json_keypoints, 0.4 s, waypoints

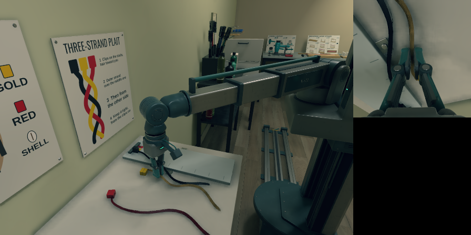R 578 590 810, 0 0 -100, 37 93 0, 5. Base. Camera 314 1060 1271, 34 -83 -43, -93 -37 -2
{"arm": {"points": [577.5, 589.9, 930.0, 573.3, 578.6, 809.9, 582.5, 601.7, 810.0]}, "base": [0.0, 0.0, 0.000]}

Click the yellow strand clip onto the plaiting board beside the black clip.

{"arm": {"points": [520.7, 625.4, 918.1, 517.6, 616.0, 798.0, 524.5, 635.3, 798.1]}}
